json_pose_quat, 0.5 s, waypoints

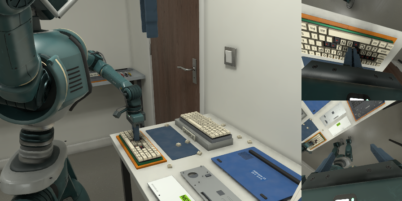R 329 -254 552, 0 0 -100, 0 -100 0, 110. L 294 300 44, 0 0 -100, -27 96 0, 3. Base. Camera 275 -852 599, 8 94 -32, 99 -10 -6
{"right": {"position": [0.329, -0.254, 0.552], "rotation": [0.000, -1.000, 0.000, 0.000], "gripper": 0.110}, "left": {"position": [0.294, 0.300, 0.044], "rotation": [0.001, -0.136, 0.991, 0.002], "gripper": 0.003}, "base": [0.000, 0.000, 0.000]}

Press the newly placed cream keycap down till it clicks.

{"right": {"position": [0.330, -0.254, 0.551]}, "left": {"position": [0.293, 0.299, 0.031], "gripper": 0.007}}
